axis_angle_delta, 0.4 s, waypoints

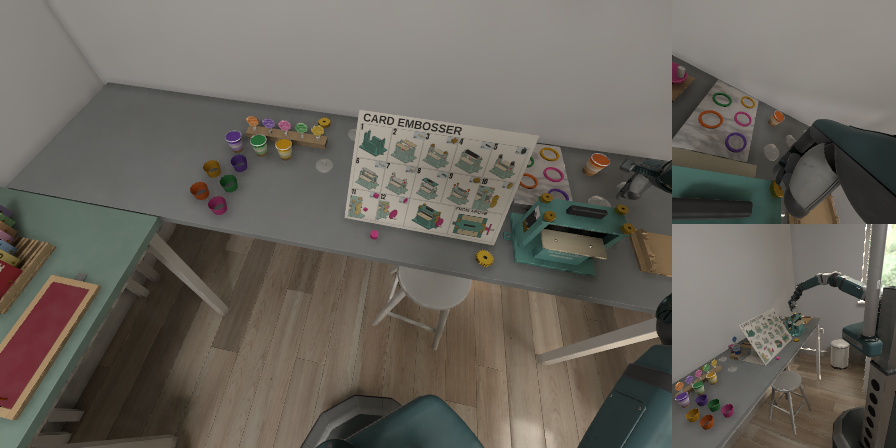R 756 342 1037, 0 0 -100, 91 42 0, 0, tips 21 44 80, 17 51 125, 6 44 75. Base. Head 64 58. Camera -30 235 1618, 23 48 -85, 90 -43 0

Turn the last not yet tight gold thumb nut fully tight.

position: -0.5 -0.6 -0.1; thumb: 0.0 0.0 0.0; index: 0.0 -0.3 -0.1; middle: 0.0 0.0 0.0
head: -0.1 0.0
